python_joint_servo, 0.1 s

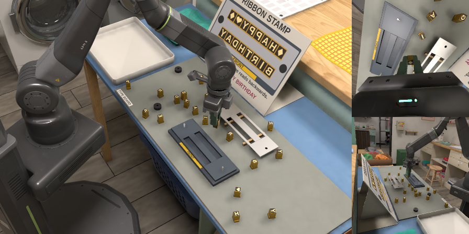R joints 48 45 84 0 51 35, 363 -426 91, 0 1 -100, 99 13 0, 15. Torso joints 445. Base. Camera -471 -849 1072, 57 39 -72, 56 -83 -1
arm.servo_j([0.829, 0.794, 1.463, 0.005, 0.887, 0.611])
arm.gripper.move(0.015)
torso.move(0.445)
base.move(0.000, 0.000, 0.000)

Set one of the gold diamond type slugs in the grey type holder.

arm.servo_j([0.930, 0.795, 1.462, -0.005, 0.889, 0.831])
arm.gripper.move(0.000)
